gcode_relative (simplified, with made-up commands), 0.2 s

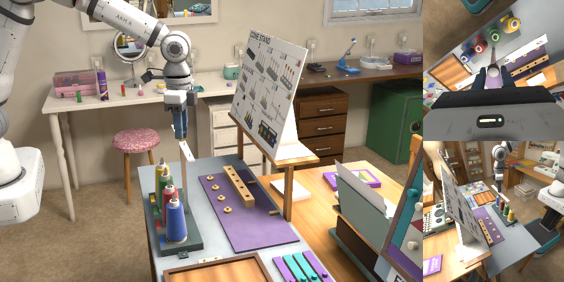R 569 -163 278, 0 0 -100, 50 87 0, 34. Camera 355 -1150 671, 26 88 -39, 95 -30 -3

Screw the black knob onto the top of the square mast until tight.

G91 G1 X0.0 Y0.0 Z0.0 A0.0 B0.0 C0.2 S33.7
